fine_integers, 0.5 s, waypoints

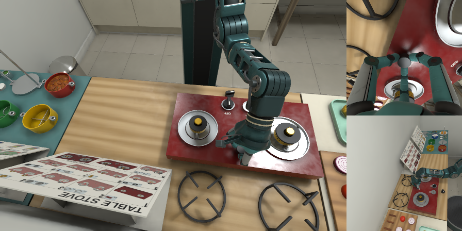R 607 10 85, 0 0 -100, -95 30 0, 26, tips 0 -21 151, 18 11 151, -18 11 151. Base. Camera 789 -173 654, -50 -4 -87, 7 99 -8
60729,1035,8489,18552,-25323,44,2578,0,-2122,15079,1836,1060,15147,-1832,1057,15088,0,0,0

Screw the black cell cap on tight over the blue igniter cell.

60733,1036,7981,18555,-25322,52,1078,0,-1135,14621,549,368,14561,-535,59,14387,-2,0,3
